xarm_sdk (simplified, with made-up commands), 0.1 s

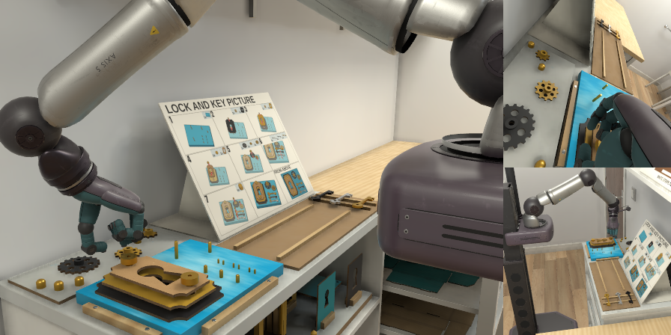R 565 114 58, 4 0 -100, -27 -96 -1, 10, tips 17 29 106, 17 65 108, 6 43 74, -10 40 66, -21 39 59. Base. Camera 7 582 346, 53 -82 -22, -84 -55 0
arm.set_servo_cartesian([565.0, 113.8, 58.0, -179.7, -2.0, -15.8])
arm.set_gripper_position(92)
arm.move_thumb(17.0, 28.8, 106.2)
arm.move_index(17.5, 65.1, 107.5)
arm.move_middle(6.2, 43.4, 73.9)
arm.move_ring(-9.8, 40.1, 66.0)
arm.move_little(-20.9, 39.5, 59.4)
base.move(0.0, 0.0, 0.0)

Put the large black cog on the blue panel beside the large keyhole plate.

arm.set_servo_cartesian([629.2, 107.9, 40.1, -180.0, -5.8, 10.2])
arm.set_gripper_position(103)
arm.move_thumb(17.0, 27.8, 105.9)
arm.move_index(17.5, 65.4, 108.2)
arm.move_middle(6.2, 43.5, 74.6)
arm.move_ring(-9.9, 40.2, 66.7)
arm.move_little(-21.3, 39.5, 58.8)
base.move(0.2, -0.1, 0.0)
